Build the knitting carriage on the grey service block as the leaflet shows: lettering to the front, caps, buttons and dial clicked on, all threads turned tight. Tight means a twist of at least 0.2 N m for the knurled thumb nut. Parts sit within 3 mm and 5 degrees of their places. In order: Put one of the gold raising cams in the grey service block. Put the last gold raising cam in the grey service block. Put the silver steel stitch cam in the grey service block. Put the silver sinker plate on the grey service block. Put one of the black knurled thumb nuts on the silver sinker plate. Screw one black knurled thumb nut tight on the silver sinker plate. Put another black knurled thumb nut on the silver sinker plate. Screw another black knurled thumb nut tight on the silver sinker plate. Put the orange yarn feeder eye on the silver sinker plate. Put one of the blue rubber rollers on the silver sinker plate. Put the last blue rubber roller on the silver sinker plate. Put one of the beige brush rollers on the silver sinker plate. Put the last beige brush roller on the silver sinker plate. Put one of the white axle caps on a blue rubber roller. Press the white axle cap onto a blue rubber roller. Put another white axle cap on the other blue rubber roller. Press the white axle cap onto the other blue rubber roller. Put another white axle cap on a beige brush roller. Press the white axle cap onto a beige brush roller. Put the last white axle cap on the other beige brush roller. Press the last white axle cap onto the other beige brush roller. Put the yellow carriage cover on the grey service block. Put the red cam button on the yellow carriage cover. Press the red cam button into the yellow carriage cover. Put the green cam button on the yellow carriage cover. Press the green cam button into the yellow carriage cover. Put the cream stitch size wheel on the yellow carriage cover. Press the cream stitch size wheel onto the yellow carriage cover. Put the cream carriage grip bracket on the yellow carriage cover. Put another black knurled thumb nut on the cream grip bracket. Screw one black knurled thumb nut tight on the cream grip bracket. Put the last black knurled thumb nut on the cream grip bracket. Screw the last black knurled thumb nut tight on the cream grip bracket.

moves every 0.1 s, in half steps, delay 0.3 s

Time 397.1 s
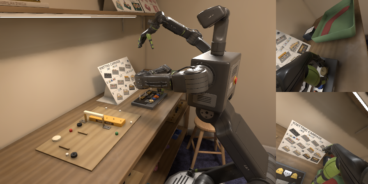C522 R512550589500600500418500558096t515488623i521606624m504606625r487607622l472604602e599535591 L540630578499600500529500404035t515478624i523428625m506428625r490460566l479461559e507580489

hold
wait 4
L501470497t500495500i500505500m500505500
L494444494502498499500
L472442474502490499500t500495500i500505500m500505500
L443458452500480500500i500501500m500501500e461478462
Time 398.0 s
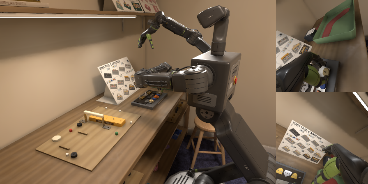C522 R512550589500600500418500558096t515488623i521606624m504606625r487607622l472604602e599535591 L540627578499600500529500404034t515478624i523428625m506429625r490460566l479461559e506578489

L420476430500472500500t500493498i500503499m500503499r500500497l500500498e446482441
L407490419500468500500t500498500i500501500m500501500r499500500l501500500
L405498416499468498500t499501500r500500501l500500501
L404498418499466498500m500499501r500500502
L406500417499466498500e461502418
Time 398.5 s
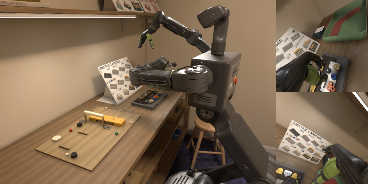C522 R512550589500600500418500558096t515488623i521606624m504606625r487607622l472604602e599535591 L529616569499600501541501409022t516472624i523434625m506434625r490460565l479461559e498572481

L406500417500466500500e467494420
L403500417500466500500
L403500417500468500500
L403498417500466500500
L406500417500466500500e489496426
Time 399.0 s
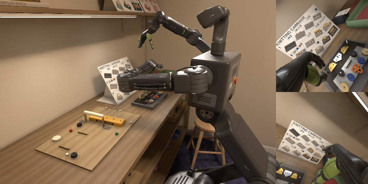C522 R512550589500600500418500558096t515488623i521606624m504606625r487607622l472604602e599535591 L503615547500600502568501427023t515472624i523434625m506434626r490460566l478461560e486572459

L408504421499468498500e492494429
L416510428499472498500
L445532451498480501500
L472554474499488503500
L492564490
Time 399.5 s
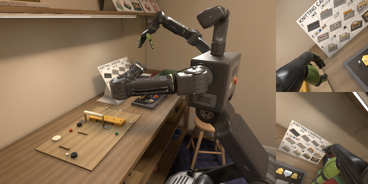C522 R511550589500600500418500558096t515488623i521606624m504606625r487607622l472604602e599535591 L476616526500600502587501451023t515472624i523434625m506434626r490460566l478461560e481572437

L501558497500500500500
L504534500
hold
L502498499
hold
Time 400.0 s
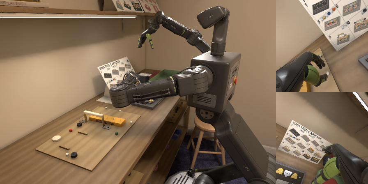C522 R511550589500600500418500558096t515488623i521606624m504606625r487607622l472604602e599535591 L468630519500600502592501460023t515472624i523435625m506434626r490460566l478461560e482579431

L502500499
L501510497
L503520496498500501500e501504502
L503524496e502508503
L503524498e501506502
L503520496e502508499
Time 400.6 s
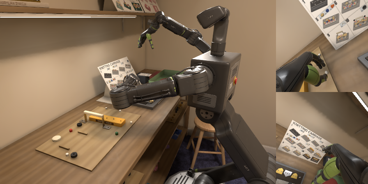C522 R511550589500600500418500558096t515488623i521606624m504606625r487607622l472604602e599535591 L468632519500600502592501460023t515472624i523435625m506434626r490460566l478461560e482580431

L502512499
L500506500
hold
Lt501499500
hold
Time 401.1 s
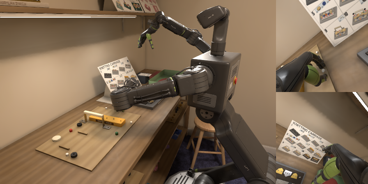C522 R511550589500600500418500558096t515488623i521606624m504606625r487607622l472604602e599535591 L468638518499600501592501460023t515472624i523435625m506434625r490460566l478461560e483582431

hold
L501498497
hold
Lt501499500
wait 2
Lt500495500i500505500m500505500
hold
L502498499i500505500m500506500
Lt500496500i500505500m500506500
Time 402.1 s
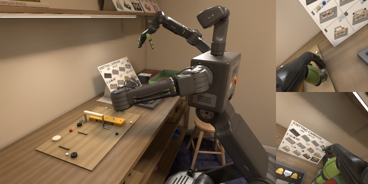C522 R511550589500600500418500558096t515488623i521606624m504606625r487607622l472604602e599535591 L468638518500600501592501460022t515472624i523435625m506434625r490460566l478461560e483582431

Lt500496500i500505500m500506500
Lt500496500i500505500m500506500
L502498499t499500500i500505500m500501500
Li500506500m500500499
Lt500496499i500501499m500503499
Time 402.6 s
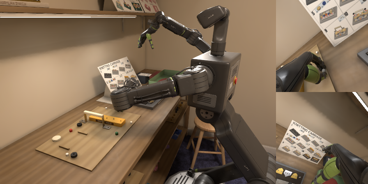C522 R511550589500600500418500558096t515488623i521606624m504606625r487607622l472604602e599535591 L468638518500600501592501460008t515466625i523443626m507443626r490460566l478461560e483582431

Lt501491498i500501499m499505498r500500498l500500498
Lt501492498r500500497l501500497
hold
Li499502499r500500497l501499497
Li499503499r500500497
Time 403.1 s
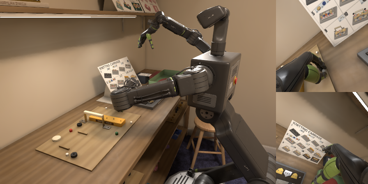C522 R511550589500600500418500558096t515488623i521606624m504606625r487607622l472604602e599535591 L468638518500600501592501460006t515466625i524445626m506445626r490460565l478461559e483582431

hold
L508484502r500499498l500499498
L519462510500498500500
L541454525500496500500r499499498
L572462542500494500500l500500499
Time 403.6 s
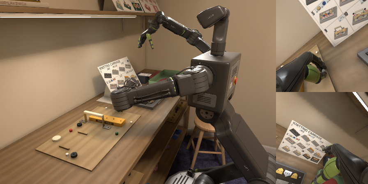C522 R511550589500600500418500558096t515488623i521606624m504606625r487607622l472604602e599535591 L468638518500600501592501460005t515465624i524445626m506445626r490460561l479460555e483582431

L592472554500492500500t500493498e507496586
L601474558500492500500r500499499l500500499
L598476557498492501500t500492498i499503499m500505498r500499499
L597476556498490501500
L595476555500490500500r500499499l500500499e538498600
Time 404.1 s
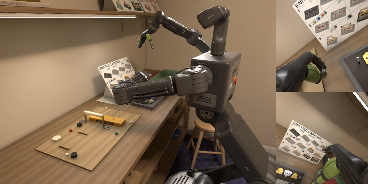C522 R511550589500600500418500558096t515488623i521606624m504606625r487607622l472604602e599535591 L485629528499600501594501465005t515465624i524445626m506445626r490459559l478459553e483580443

L597476556500492500500e540470601
L597476556500492500500e546442603
L595476555500492500500e554438596
L577492544500494500500e550462573
L547524522500496500500
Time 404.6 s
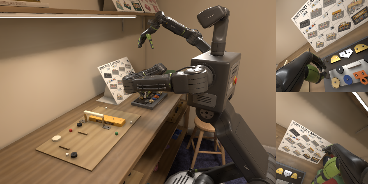C522 R512550589500600500418500558096t515488623i521606624m504606625r487607622l472604602e599535591 L512623544499600501596501473005t515465624i523445626m506445626r490457558l478459552e492578471

L520532507
L504518500
hold
hold
hold
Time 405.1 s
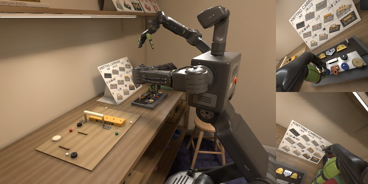C522 R512550589500600500418500558096t515488623i521606624m504606625r487607622l472604602e599535591 L526626552499600500597501477005t515465624i523445626m506445626r490457558l478459552e503572487

L498502497
L495506496
L495510496
L499510498
L501506497
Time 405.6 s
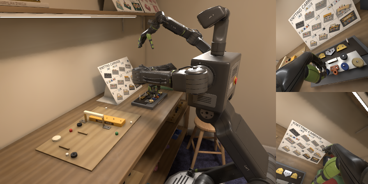C522 R512550589500600500418500558096t515488623i521606624m504606625r487607622l472604602e599535591 L526626552499600500597501477005t515465624i523445626m506445626r490457558l478459552e503573487

hold
L499498498
hold
L501498497t499495499m500503499
L501500497t500498500i500501500m500501500
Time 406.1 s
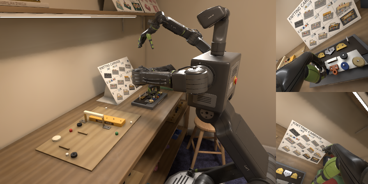C522 R512550589500600500418500558096t515488623i521606624m504606625r487607622l472604602e599535591 L525628552499600500597501477005t515465625i523445626m506445626r490457558l478459552e503574486

L501502497t500501500i500499500m500499500
Lt500503500i500496500m500497500
Lt500505500i500494500m500495500
Lt500506499i500491499m500491499r500500502l500501503
L501496497t500502500i500494500m500494500r500502506l500501504
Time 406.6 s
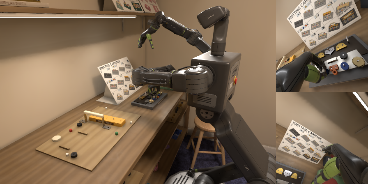C522 R512550589500600500418500558096t515488623i521606624m504606625r487607622l472604602e599535591 L525629552499600500597501477007t515466625i524445626m506444626r490457558l478459552e503574486

L501486497i500497500m500497500l500501503
L499476498r500500503
L489478501t500499500r500500502l501500502
L480488502499498498500r500500502
L479498503
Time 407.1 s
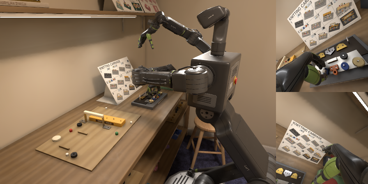C522 R512550589500600500418500558096t515488623i521606624m504606625r487607622l472604602e599535591 L525627552499600500597501477019t515471625i524436625m506436626r490459563l478460556e503574486

L485506502l500500502
L493510499r500501501
L498512497
L498516497500500500500
L498518497t500498499
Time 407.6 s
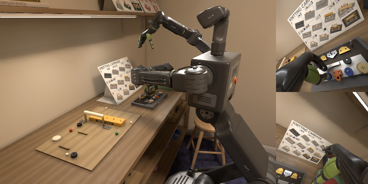C522 R512550589500600500418500558096t515488623i521606624m504606625r487607622l472604602e599535591 L521626553500600500597500478019t515471625i524436625m506436626r490459565l478460558e501573485

L496516497t501497499
hold
L497516495t502496500
Lt502495500
hold
